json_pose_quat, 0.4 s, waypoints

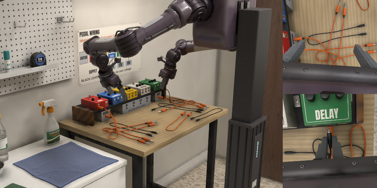R 540 -237 100, 33 0 -94, 0 -100 0, 10. L 444 266 184, -10 -46 -88, -98 21 0, 110. Base. Camera -833 1639 741, 61 -74 -28, -77 -64 1
{"right": {"position": [0.540, -0.237, 0.100], "rotation": [0.002, 0.986, 0.001, 0.166], "gripper": 0.010}, "left": {"position": [0.444, 0.266, 0.184], "rotation": [0.189, 0.610, -0.754, 0.152], "gripper": 0.110}, "base": [0.000, 0.000, 0.000]}

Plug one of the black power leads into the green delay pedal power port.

{"right": {"position": [0.552, -0.236, 0.100], "rotation": [-0.001, 0.987, 0.000, 0.163], "gripper": 0.000}}
